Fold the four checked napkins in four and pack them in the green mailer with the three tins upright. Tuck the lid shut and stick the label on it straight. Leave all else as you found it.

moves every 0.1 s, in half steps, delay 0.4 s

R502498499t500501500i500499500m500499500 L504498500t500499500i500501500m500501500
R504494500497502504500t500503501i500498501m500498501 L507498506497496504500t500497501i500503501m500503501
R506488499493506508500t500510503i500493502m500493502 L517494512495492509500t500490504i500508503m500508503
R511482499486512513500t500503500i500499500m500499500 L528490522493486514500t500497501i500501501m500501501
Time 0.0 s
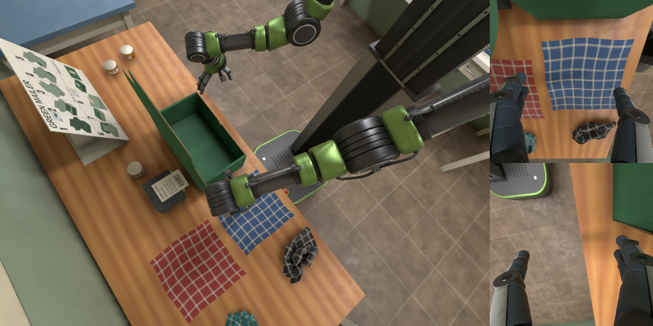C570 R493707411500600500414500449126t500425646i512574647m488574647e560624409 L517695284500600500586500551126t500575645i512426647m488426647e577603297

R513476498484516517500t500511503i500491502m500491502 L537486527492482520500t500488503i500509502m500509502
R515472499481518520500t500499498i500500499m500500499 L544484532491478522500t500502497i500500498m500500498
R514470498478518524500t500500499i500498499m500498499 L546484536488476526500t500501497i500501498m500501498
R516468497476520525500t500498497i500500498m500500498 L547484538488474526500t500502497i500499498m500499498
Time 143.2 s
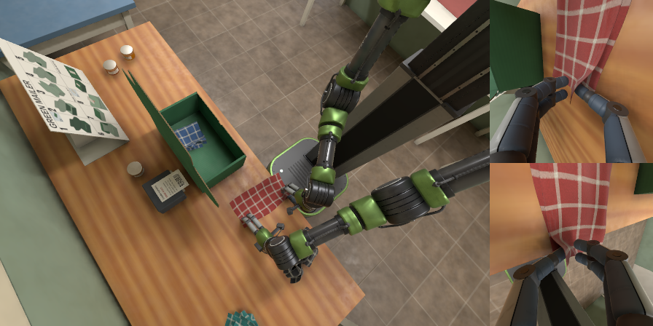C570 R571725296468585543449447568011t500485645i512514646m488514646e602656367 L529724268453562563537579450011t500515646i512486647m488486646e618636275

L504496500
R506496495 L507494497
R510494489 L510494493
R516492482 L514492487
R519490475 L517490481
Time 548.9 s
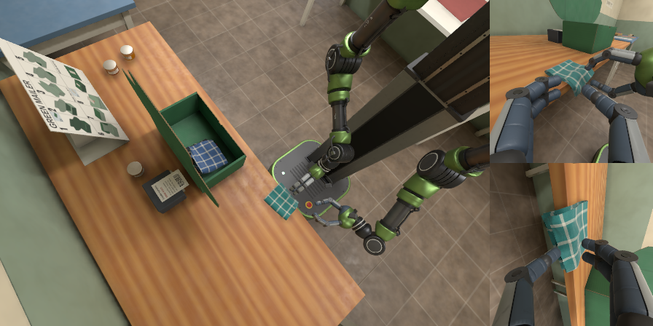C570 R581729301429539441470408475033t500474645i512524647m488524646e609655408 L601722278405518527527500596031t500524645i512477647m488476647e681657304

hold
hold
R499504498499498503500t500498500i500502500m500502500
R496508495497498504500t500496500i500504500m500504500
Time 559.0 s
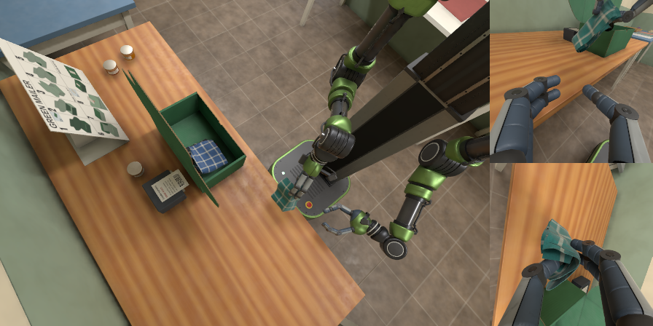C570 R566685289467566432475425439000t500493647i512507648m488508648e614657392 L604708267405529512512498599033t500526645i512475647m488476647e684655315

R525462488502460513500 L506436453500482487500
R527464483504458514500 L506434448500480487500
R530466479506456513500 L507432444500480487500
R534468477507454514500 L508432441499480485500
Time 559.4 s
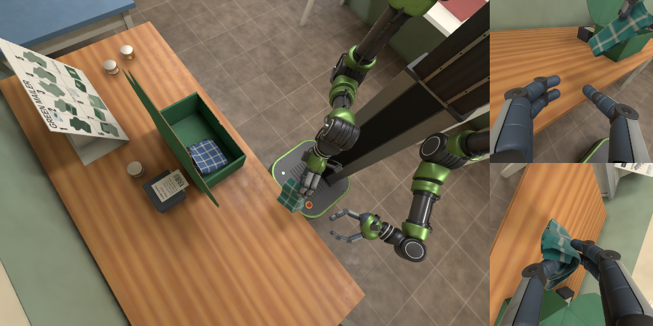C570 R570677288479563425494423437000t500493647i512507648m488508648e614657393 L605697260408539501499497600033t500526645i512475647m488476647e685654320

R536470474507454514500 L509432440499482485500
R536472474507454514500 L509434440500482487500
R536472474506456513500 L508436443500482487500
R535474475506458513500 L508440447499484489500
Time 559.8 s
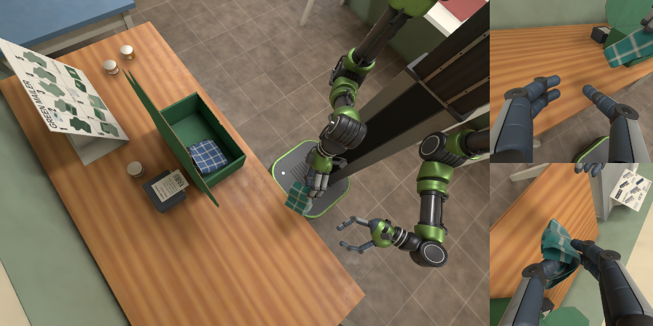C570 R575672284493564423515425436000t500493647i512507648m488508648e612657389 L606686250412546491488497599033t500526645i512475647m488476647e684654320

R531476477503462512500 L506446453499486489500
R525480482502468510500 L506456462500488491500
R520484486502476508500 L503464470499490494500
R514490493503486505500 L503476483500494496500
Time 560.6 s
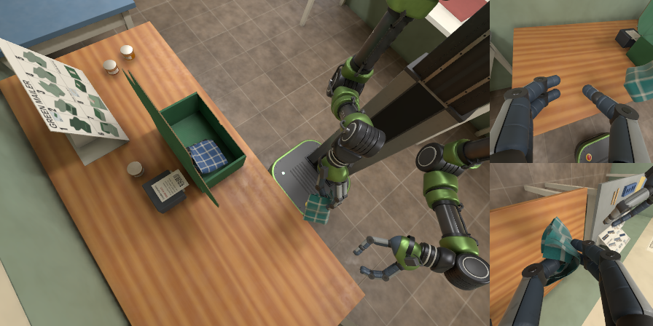C570 R585665277515569429550432446000t500493647i512507648m488508648e609657378 L608670234421557477472500596033t500526645i512475647m488476647e681656311

hold
B501498500
B503492500
B507483500
B511474500
B514465500
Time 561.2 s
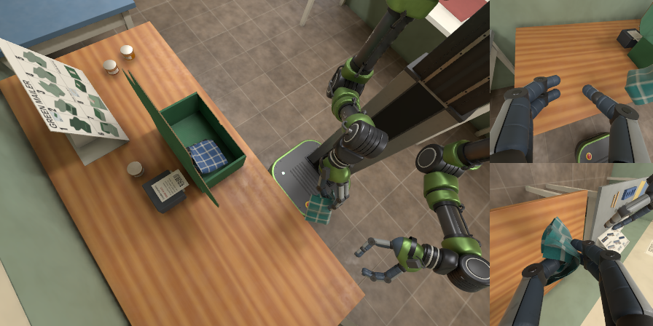C570 R585665277516569429551433446000t500493647i512507648m488508648e608657378 L608669234421557477472499596033t500526645i512475647m488476647e681656310

B517457500
B520451500
B522446500
B524441500
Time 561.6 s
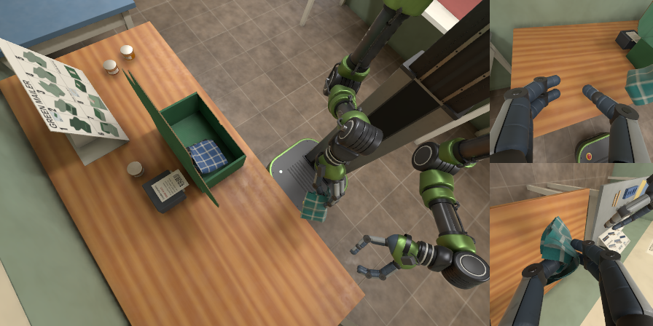C570 R578664281515569429551433446000t500493647i512507648m488508648e599657384 L601669238421557477472499596033t500526645i512475647m488476647e672656316

B525437500
B527435500
B527434500
B527435501
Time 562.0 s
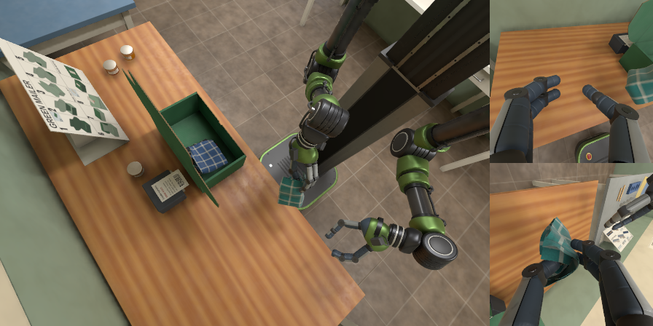C570 R558665293516569429550433446000t500493647i512507648m488508648e578657396 L581669250421557477472499596033t500526645i512475647m488476647e651656329

B526436501
B525439500
B523443500
B520449500
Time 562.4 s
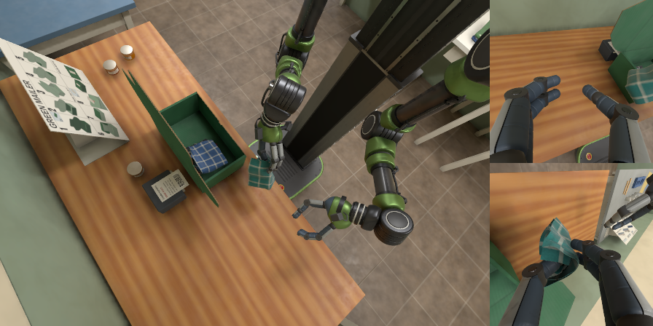C570 R532665308516569429550433446000t500493647i512507648m488508648e553657412 L555669266421557477472499596033t500526645i512475647m488476647e625656344

B518455500
B515462500
B512470500
B509479500
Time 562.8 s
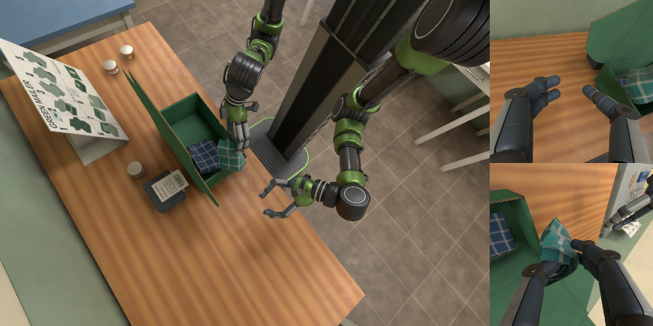C570 R509665323516569429550433446000t500493647i512507648m488508648e530657425 L532669280422558477471500596033t500526645i512475647m488476647e603656358

B505488500
hold
hold
hold
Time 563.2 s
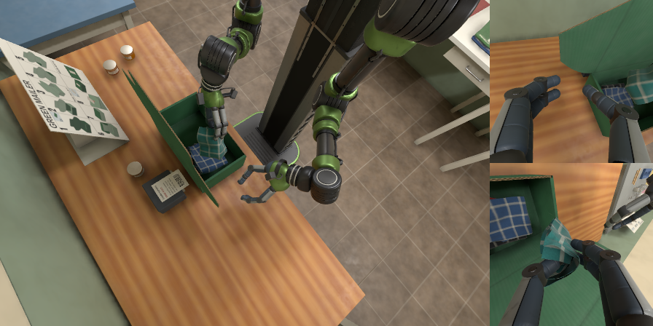C570 R495665331516569429550433446000t500493647i512507648m488508648e518657433 L518669289422558477471500596033t500526645i512475647m488476647e590656365

hold
hold
hold
L499498503
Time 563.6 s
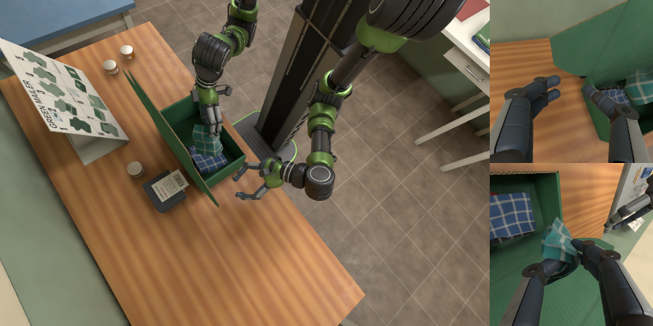C570 R494665332516569429551433446000t500493647i512507648m488508648e517657433 L517669289421557477471499596033t500526645i512475647m488476647e590656366

hold
hold
R498510501501498497500
R494522501499496494500
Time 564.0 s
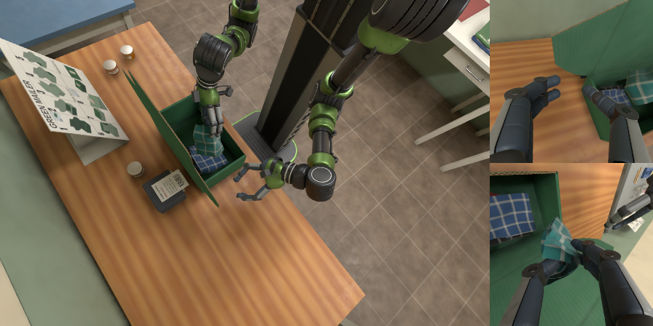C570 R494665332516569429551433446000t500493647i512507648m488508648e517657433 L516670289421557477471499596033t500526645i512475647m488476647e589656366

R487534500500494491500
R485542501501494488500
R482548500501492488500
R482552500502492486500
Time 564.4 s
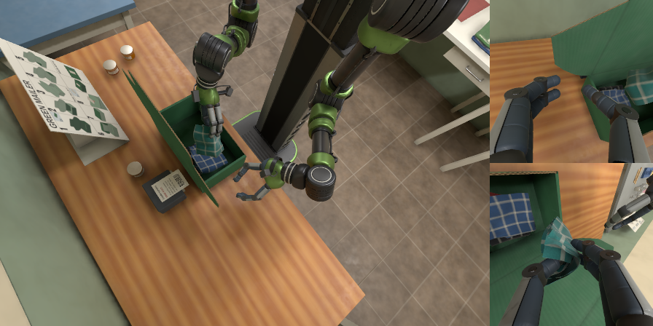C570 R494665332517569430550433446000t500493647i512507648m488508648e517657433 L517669289421557477471499596033t500526645i512475647m488476647e589656366

R482556500502490486500
R481556498501490484500
R482558500500490487500
R482558500500492487500
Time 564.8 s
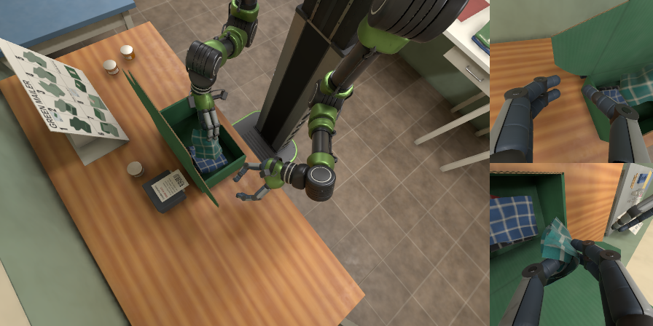C570 R491673331524568431548430448000t500493647i512507648m488508648e516657434 L517669289421557477471499596033t500526646i512475647m488476647e589656366

R484558503500492487500
R484556503501492488500
R486552504501494488500
R487552506499496489500
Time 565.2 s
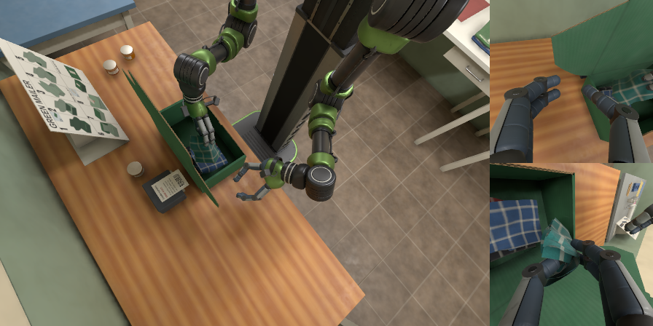C570 R488682331534566433545426450000t500493647i512507648m488508648e515657433 L517669289421557477471499596033t500526645i512475647m488476647e589656366

R490550507498498490500
R491552509498498490500
R491550509498498490500
R489548510498498490500
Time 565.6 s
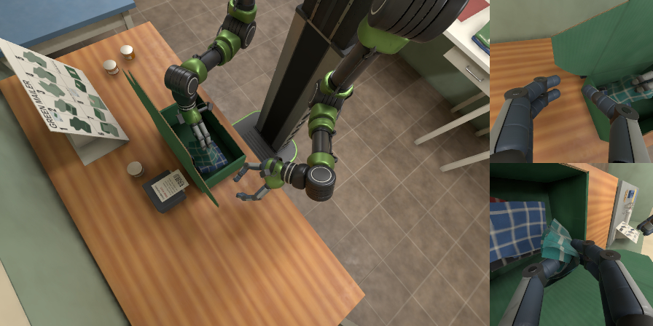C570 R486692331542564435541423451000t500493647i512507648m488508648e514656432 L517669289421557477471499596033t500526645i512475647m488476647e589656366

R491544509497500493500
R492540511497500495500
R493536514497500495500
R496532515
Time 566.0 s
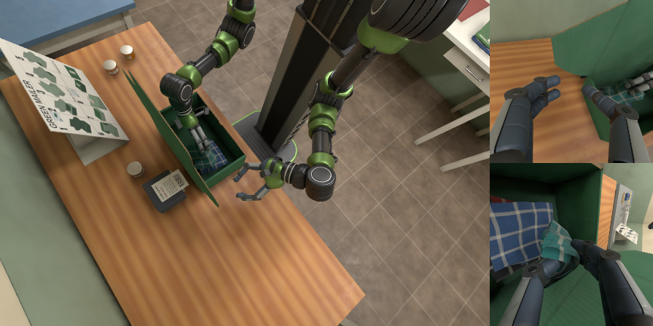C570 R484700332546560435537420453000t500493647i512507648m488508648e513656432 L517669289421557477471499596033t500526645i512475647m488476647e589656366

R499528521496500497500
R501526521
R502524523497500499500
R504522522
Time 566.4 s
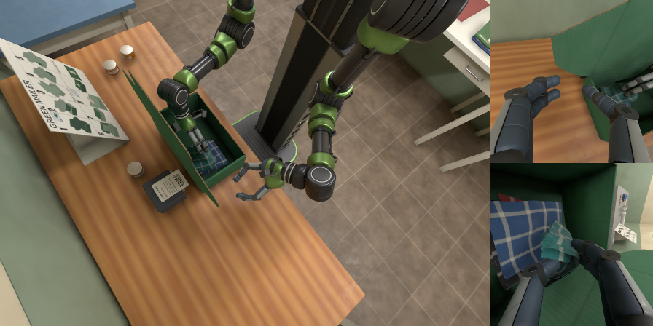C570 R482707334549557434534418454000t500493647i512507648m488508648e513656432 L517669289421557477471499596033t500526645i512475647m488476647e589656366

R503518521497500499500
R503514516
R502508510
hold
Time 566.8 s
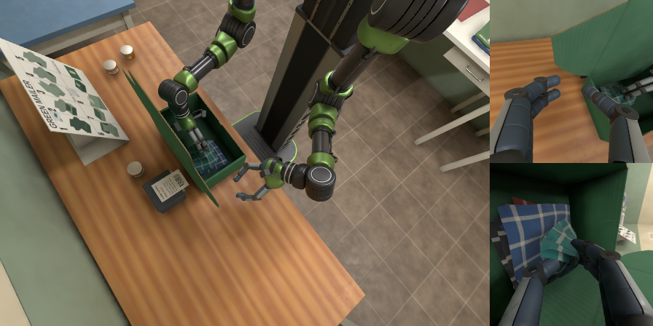C570 R482712337549555433533417456000t500493647i512507648m488508648e514657434 L517669289421557477471499596033t500526645i512475647m488476647e589656366

hold
hold
R499504503
R496508502
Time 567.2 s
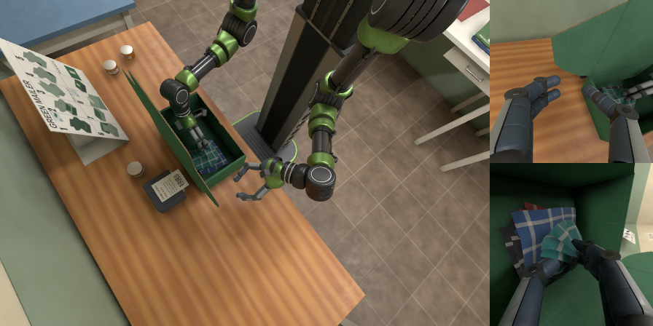C570 R483714339550555432533416456000t500493647i512507648m488508648e515657436 L517669289421557477471499596033t500526645i512475647m488476647e589656366

R495512503
R495514503
R495514503
R495512503t500507497
Rt500504497i500496498m500496498
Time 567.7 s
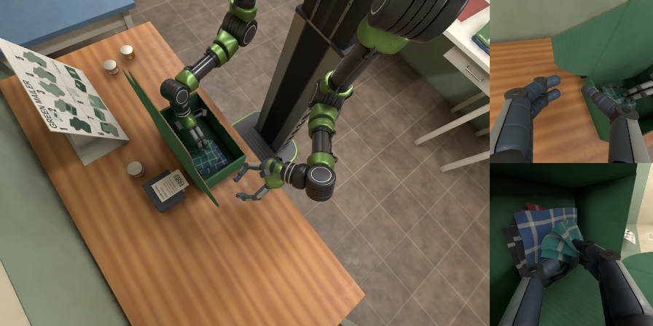C570 R482715339550555433533416456000t500493647i512507648m488508648e515657435 L517669289421557477471499596033t500526645i512475647m488476647e589656366

R497502504t500501498i500498498m500498498
Rt500493499i500505499m500504499
R500498504t500498499i500502499m500501499
Rt500491499i500509499m500508500
